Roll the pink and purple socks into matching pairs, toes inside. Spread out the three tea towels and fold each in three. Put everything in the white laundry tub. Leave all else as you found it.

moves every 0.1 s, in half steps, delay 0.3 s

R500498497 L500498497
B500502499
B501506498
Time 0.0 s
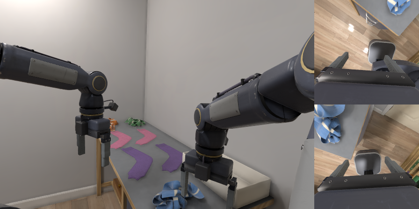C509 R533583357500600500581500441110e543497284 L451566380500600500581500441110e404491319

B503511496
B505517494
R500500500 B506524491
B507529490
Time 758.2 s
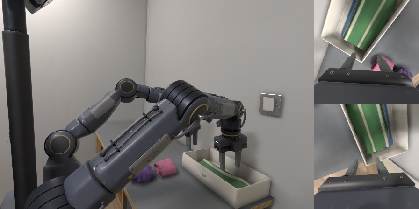C509 R571585412511599505598488517052e512514350 L543587467508600505448509415066e460515455

R477488464500518503500 L466500495496468502500
R475486462500518503500 L466500495499468502500
R475488462500520503500 L468502497499468502500
R475488462502520501500 L469504495496470502500
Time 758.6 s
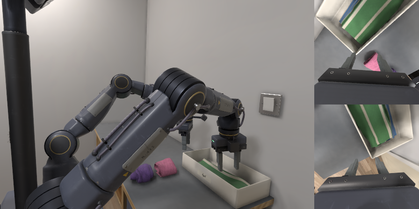C509 R566583404510599505599489504052e508508344 L535586466506600504472505404066e455511456

R474488461502518501500 L469504495496470502500
R474490461500518503500 L468506497498470503500
R473490458500518503500 L469508495499470502500
R473490458500518503500 L469510495499470502500
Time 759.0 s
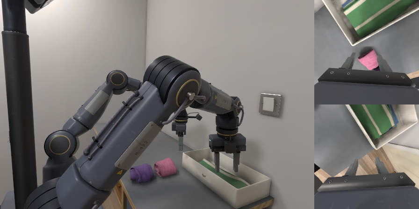C509 R561581396510599505599490491052e503502337 L530587466504600503492503400066e451508455

R472492457500518503500 L468510497498468503500
R472494457500518503500 L468514497496470502500
R474494457502518501500 L469516495497470500500
R473494458502518501500 L471516496499472502500
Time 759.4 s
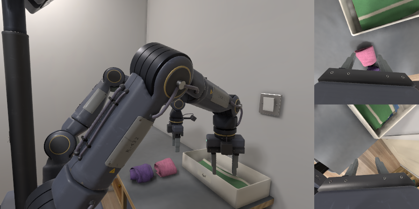C509 R556579388509600504597492477052e497498330 L523589465502600503516502401066e448505454

R475494462500516503500 L474516496498474503500
R482496470500512503500 L481512496499480502500
R488498479500508500500 L488508496500488500500
R493498490 L493504500500494500500
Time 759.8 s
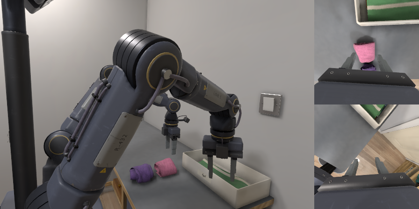C509 R550578379508600504593494464052e491495323 L517593464500600501537501407066e445503453

R497498498500500500500
L497498500
hold
hold
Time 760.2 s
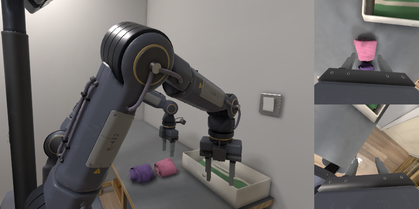C509 R548577375508600504591494460052e489494322 L514595464500600501545501411066e444503453

hold
hold
R497500500
hold
R497498500
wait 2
L497502498500500497540
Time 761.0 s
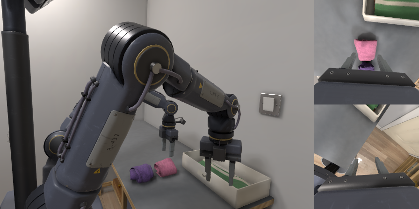C509 R548578375508600504591495460052e489494322 L514595464500600500545501411066e444503453

L494508495502502494540
L492516494505504489540
L491522491508504486540
L492526494507504483540
L495530496508504481532
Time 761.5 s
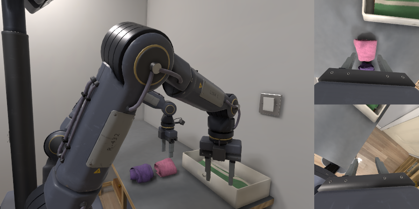C509 R548578375508600504591495460052e489494322 L514597463504600502544500410066e442501453

L498530499507504483500
L501532498508502486500
L502534501508502486500
L504536501507502487500
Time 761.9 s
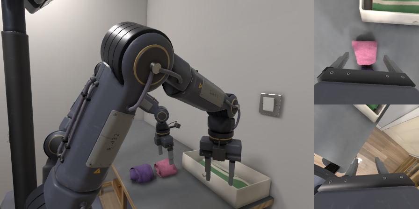C509 R548578375508600504591495460052e489494322 L513604462517598508541500409110e440500452

L503534502
L503534502502500497500
L503532502
L503528502501500498500
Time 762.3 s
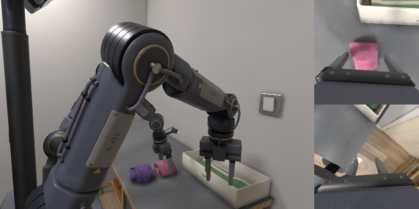C509 R548578375508600504591495460052e489494322 L514612463525596512540501408110e443501451

L503522502501500498500
L502514501
L500506500
hold
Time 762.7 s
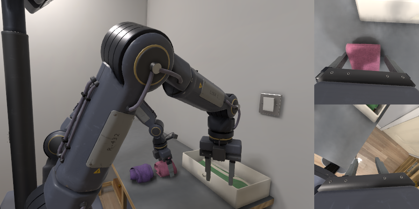C509 R548578375508600504591495460052e489494322 L515619463526596513540501408110e447503451

hold
hold
L498498499500500500497
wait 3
L498498499500500500497
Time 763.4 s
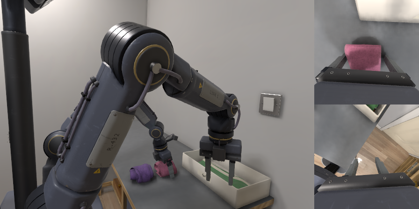C509 R548578375508600504591495460052e489494322 L515619463526596513540501408109e448504451

hold
L498498499500500500497
hold
L499500502501500498497
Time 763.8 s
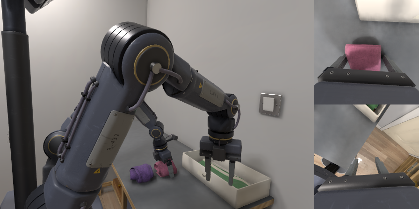C509 R548578375508600504591495460052e489494322 L515619463526596513540501408104e448504451

hold
L498498499500500500497
hold
L498498499500500500497
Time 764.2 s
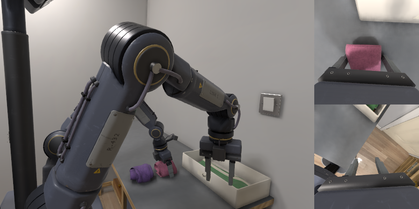C509 R548578375508600504591495460052e489494322 L515619464526596513540501408098e448504451

hold
L498500499500500500497
hold
L498498499500500500497
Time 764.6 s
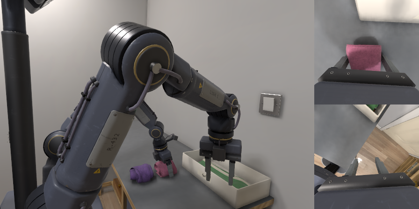C509 R548578375508600504591495460052e489494322 L515619463526596513540501408092e448504451

hold
L500498500498500499497
hold
L497500500500500500497
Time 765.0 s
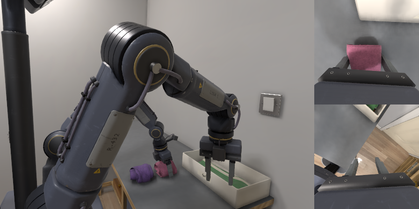C509 R548578375508600504591495460052e489494322 L515619463526596513540501408083e448504451

hold
L498498499500500500497
hold
L498498499500500500497
